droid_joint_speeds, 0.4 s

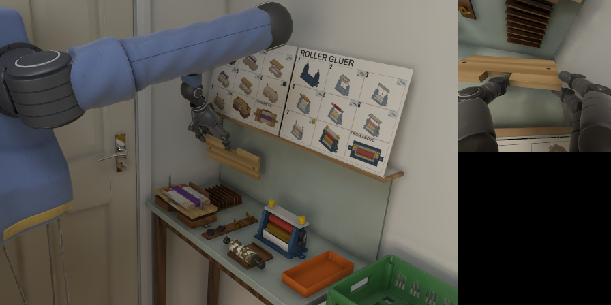R joints 105 20 -116 103 -60 -25 83, 884 -7 253, 56 3 -83, 3 100 5, 84, tips 0 -57 177, 15 56 178, -15 44 178. Torso joints 804. Base. Camera -421 -1088 837, 74 57 -35, 63 -78 5

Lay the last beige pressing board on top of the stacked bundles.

[-0.07, 0.45, -0.16, 0.54, 0.76, -0.79, -0.68, 0.54, 0.000, 0.000, 0.000, 0.000, 0.000, 0.000, 0.000, 0.000, 0.000, 0.001, 0.000, 0.000, 0.000]
